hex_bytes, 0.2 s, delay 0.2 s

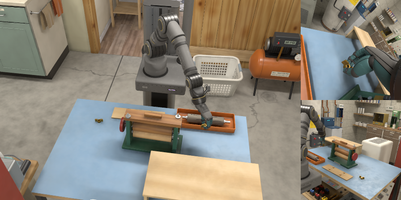R 252 1041 949, 0 100 0, 43 -1 -90, 11, tips 13 27 104, 20 51 105, 5 50 106. Base. Camera 2024, 0 68 73, 100 0 0

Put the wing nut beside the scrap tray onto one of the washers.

5E47C86707F87F6AA3FFF800800800800800800800800800800800800
